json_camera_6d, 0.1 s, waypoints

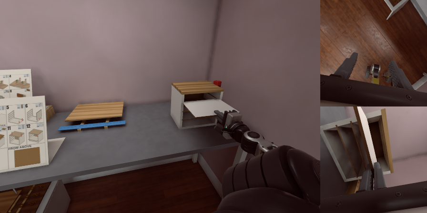R 270 34 650, -21 -42 88, 0 -90 -43, 4. L -404 169 -8, -23 78 57, 62 -34 71, 70. Base. Head -52 25. Camera 1242, 0 -90 -43
{"right": {"position": [0.270, 0.034, 0.650], "rotation": [-0.978, 0.093, -0.185, -0.004, -0.901, -0.433], "gripper": 0.004}, "left": {"position": [-0.404, 0.169, -0.008], "rotation": [-0.753, -0.519, 0.405, 0.616, -0.338, 0.711], "gripper": 0.070}, "base": [0.000, 0.000, 0.000], "head": [-0.905, 0.443]}

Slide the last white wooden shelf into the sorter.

{"right": {"position": [0.269, 0.030, 0.656], "rotation": [-0.979, 0.087, -0.185, 0.002, -0.900, -0.436], "gripper": 0.000}, "left": {"position": [-0.405, 0.168, -0.008], "rotation": [-0.756, -0.517, 0.401, 0.612, -0.340, 0.714], "gripper": 0.070}, "base": [0.000, 0.000, 0.000], "head": [-0.896, 0.442]}
